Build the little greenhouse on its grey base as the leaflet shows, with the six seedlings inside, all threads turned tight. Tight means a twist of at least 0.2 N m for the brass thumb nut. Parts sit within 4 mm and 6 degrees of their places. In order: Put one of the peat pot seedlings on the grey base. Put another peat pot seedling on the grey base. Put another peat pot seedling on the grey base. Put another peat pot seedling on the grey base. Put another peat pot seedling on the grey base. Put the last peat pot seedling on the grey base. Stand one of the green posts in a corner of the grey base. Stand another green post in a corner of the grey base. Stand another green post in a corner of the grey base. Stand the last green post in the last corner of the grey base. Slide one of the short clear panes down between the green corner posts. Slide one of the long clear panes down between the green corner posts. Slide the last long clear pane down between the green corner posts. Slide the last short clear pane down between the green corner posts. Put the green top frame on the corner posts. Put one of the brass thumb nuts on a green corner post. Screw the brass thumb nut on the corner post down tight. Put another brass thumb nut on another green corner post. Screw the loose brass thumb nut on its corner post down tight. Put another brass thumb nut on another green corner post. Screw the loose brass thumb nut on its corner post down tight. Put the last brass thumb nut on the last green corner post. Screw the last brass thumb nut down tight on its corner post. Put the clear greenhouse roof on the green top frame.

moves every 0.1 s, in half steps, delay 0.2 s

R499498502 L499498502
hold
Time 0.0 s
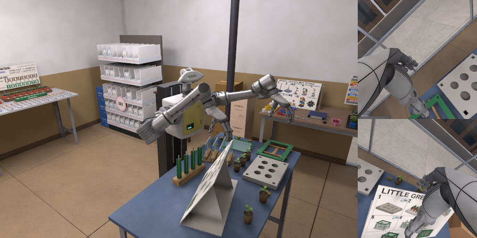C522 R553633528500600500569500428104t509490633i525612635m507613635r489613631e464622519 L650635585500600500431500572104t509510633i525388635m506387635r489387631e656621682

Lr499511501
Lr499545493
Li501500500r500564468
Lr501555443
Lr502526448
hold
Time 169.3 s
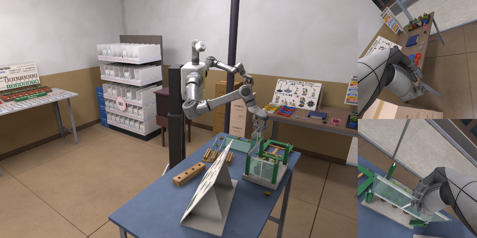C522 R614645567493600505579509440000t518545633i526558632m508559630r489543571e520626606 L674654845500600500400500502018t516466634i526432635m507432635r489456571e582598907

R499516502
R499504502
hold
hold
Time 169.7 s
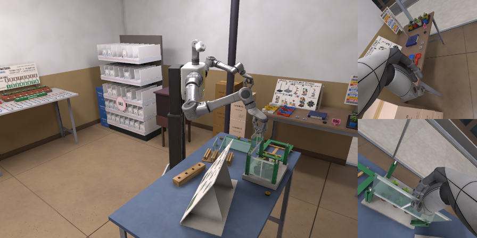C522 R614648567493600505579509440000t518545633i526558632m508559630r489543571e519627607 L674654845500600500400500502018t516466634i526432635m507432635r489456571e582598907

R496522503
R496550500502500501500
R496566500
R497568501
R499572502
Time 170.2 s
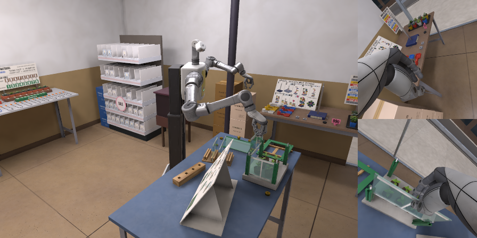C522 R614655567492600506579510440000t518545633i526558632m508559630r489543571e518632608 L674654845500600500400500502018t516466634i526432635m507432635r489456571e582598907

R499572502
R499562502
R496552503
R496528503
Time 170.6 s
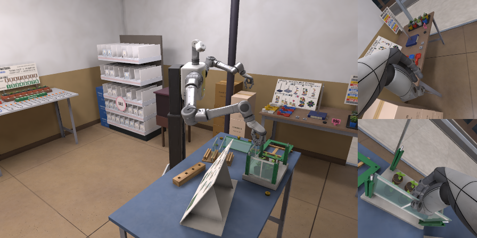C522 R614671567492599506579510440000t518545633i526558632m508559630r489543571e517640611 L674654845500600500400500502018t516466634i526432635m507432635r489456571e582598907

hold
hold
hold
hold
R497498501t503513495i498494497m499494496
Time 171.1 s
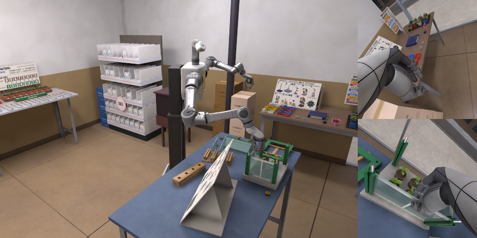C522 R614677567492600506579510440000t518545633i526558632m508559630r489543571e517642612 L674654845500600500400500502018t516466634i526432635m507432635r489456571e582598907

Rt500499500i500499500m500499500
Ri500501500m500501500
R499498502t500499500
Ri500501500m500501500
R499494502t500500499i500501500m500501500
R497470501t500498500i501503500m500503500
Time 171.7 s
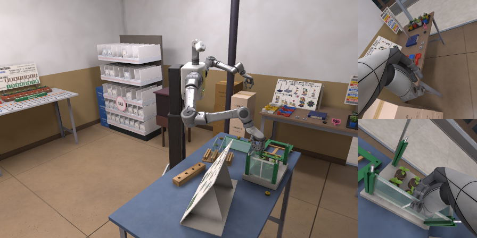C522 R614677567492600506579510440001t517543634i526560632m509560631r489543571e517642612 L674654845500600500400500502018t516466634i526432635m507432635r489456571e582598907

R497444501
R493428505500498500500t500498500i500502500
R482426513500496500500t499494501i499504502m500503503
R460442529500492500500t499493501i499505503m499504504
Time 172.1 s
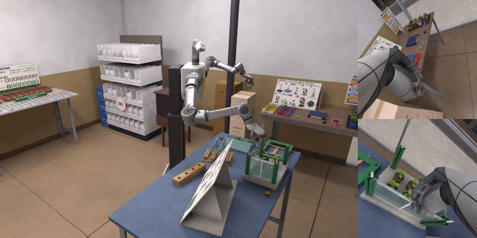C522 R613665568492600505580509441006t517541633i527563632m509563631r489543571e517637610 L674654845500600500400500502018t516466634i526432635m507432635r489456571e582598907

R435464547499488497500
R410484564499484497500
R396502574501482498500m499501501
R389516578500480500500t500499500
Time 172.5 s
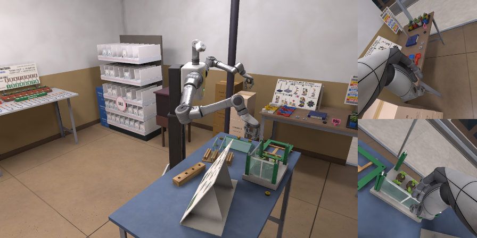C522 R601659577494600503585507447017t516535634i526568635m508567634r489543571e502636613 L674654845500600500400500502018t516466634i526432635m507432635r489456571e582598907

R392524577500480500500
R402536571502482501500e410542568
R417548560503484499500
R443552540502490501500
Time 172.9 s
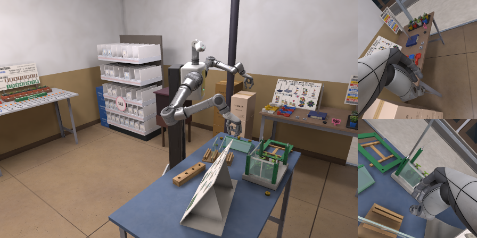C522 R576665595495600501592505461018t516534634i526568635m507568635r489543571e480645626 L673654845500600500400500502018t516466634i526432635m507432635r489456571e583598907

R469548520502494501500
R487530507
hold
hold
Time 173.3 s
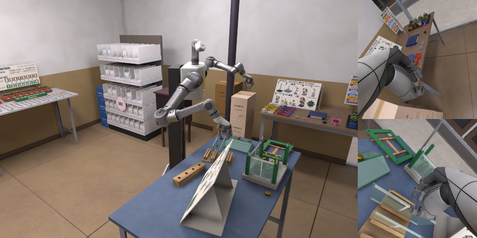C522 R570673599495600501593505465018t516534634i526568635m507568635r489543571e472650635 L674654845500600500400500502018t516466634i526432635m507432635r489456571e583598907

L497498501
R497502501
R497520501
R499538502502502501500
R499542502
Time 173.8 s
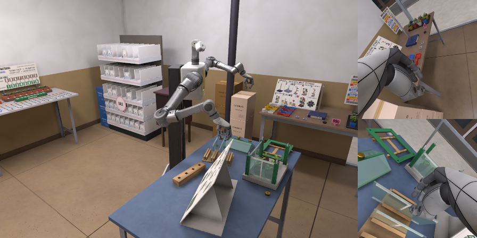C522 R570674599495600502593505465018t516534634i526568635m507568635r489543571e472651636 L674654845500600500400500502018t516466634i526432635m507432635r489456571e583598907

R499538502
R497522501
R497506501
R497500501
